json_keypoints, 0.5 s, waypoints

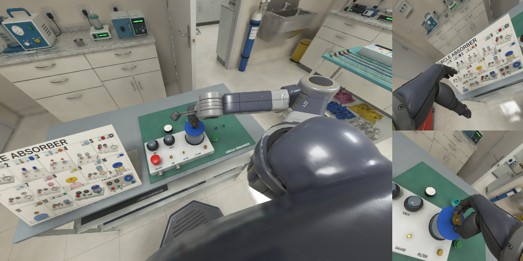R 427 -217 164, 0 1 -100, 98 -20 0, 21, tips 6 28 123, 25 62 125, 5 67 125, -10 43 56, -22 42 51. L 320 371 309, 0 0 -100, -100 0 0, 96, tips 15 12 123, 21 -106 124, 4 -106 125, -13 -107 122, -28 -104 102. Base. Head -30 54. Camera 96 -35 630, 51 -30 -81, -50 -86 0
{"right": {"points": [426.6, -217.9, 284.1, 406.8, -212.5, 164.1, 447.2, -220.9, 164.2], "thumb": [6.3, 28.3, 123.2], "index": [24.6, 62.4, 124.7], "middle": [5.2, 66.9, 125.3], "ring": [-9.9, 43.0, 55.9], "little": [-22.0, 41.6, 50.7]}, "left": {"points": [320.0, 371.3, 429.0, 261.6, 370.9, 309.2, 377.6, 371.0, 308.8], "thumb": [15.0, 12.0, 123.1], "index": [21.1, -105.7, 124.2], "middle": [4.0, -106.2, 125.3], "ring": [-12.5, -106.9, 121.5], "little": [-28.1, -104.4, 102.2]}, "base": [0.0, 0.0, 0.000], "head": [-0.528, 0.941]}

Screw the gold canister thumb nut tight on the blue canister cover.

{"right": {"points": [426.5, -221.2, 284.8, 415.0, -215.9, 164.8, 437.9, -227.2, 164.8], "thumb": [24.7, 65.4, 107.1], "index": [20.9, 46.3, 118.4], "middle": [5.0, 45.8, 116.3], "ring": [-10.0, 43.3, 55.9], "little": [-21.7, 41.6, 50.7]}, "left": {"points": [319.3, 369.8, 429.5, 261.0, 369.6, 309.6, 377.0, 369.6, 309.3]}, "base": [-0.2, -0.2, -0.001]}
